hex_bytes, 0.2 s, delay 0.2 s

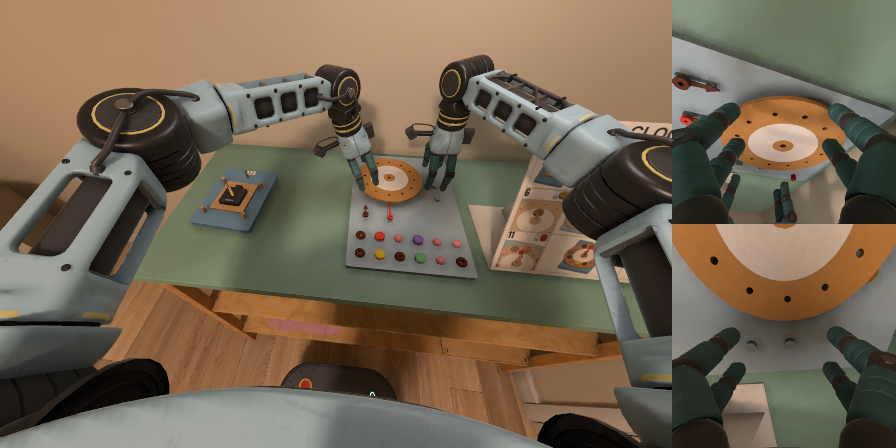R 257 390 461, 8 100 -2, 17 0 98, 75, tips 19 -46 131, 19 46 132, -19 46 131, -19 -46 131. L 70 385 463, 31 95 8, -24 0 97, 76, tips 19 46 131, 19 -46 131, -19 -46 131, -19 46 131. Base. Camera 455, 0 80 60, 100 0 0

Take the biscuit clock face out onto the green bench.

7F581D86380080080052A8008008008008008008008008008008008007FE801861800800800530800800800800800800800800800800800800800800800
